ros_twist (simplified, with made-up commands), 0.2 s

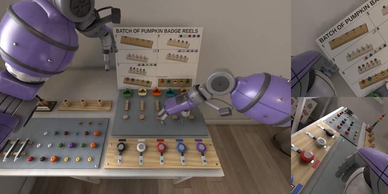R 409 -106 53, -1 0 -100, -1 100 0, 51, tips 14 14 125, 24 80 125, 6 80 126, -10 40 66. L 563 125 236, -1 0 -100, -100 0 1, 96, tips 15 12 123, 21 -106 124, 4 -106 125, -13 -107 122. Base. Head 0 50. Camera 177 0 476, 64 0 -77, 0 -100 0

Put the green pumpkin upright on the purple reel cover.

right_twist: {linear: {x: 0.165, y: 0.177, z: -0.018}, angular: {x: 0.00, y: 0.00, z: 0.03}}
right_gripper: {position: 0.052}
right_thumb: {thumb_x: 0.000, thumb_y: 0.000, thumb_z: 0.000}
right_index: {index_x: 0.000, index_y: 0.000, index_z: 0.000}
right_middle: {middle_x: 0.000, middle_y: 0.000, middle_z: 0.000}
right_ring: {ring_x: 0.000, ring_y: 0.000, ring_z: 0.000}
left_twist: {linear: {x: 0.000, y: 0.000, z: 0.000}, angular: {x: 0.00, y: 0.00, z: 0.00}}
left_gripper: {position: 0.096}
left_thumb: {thumb_x: 0.000, thumb_y: 0.000, thumb_z: 0.000}
left_index: {index_x: 0.000, index_y: 0.000, index_z: 0.000}
left_middle: {middle_x: 0.000, middle_y: 0.000, middle_z: 0.000}
left_ring: {ring_x: 0.000, ring_y: 0.000, ring_z: 0.000}
cmd_vel: {linear: {x: 0.000, y: 0.000}, angular: {z: 0.00}}
head: {pan: 0.00, tilt: 0.00}
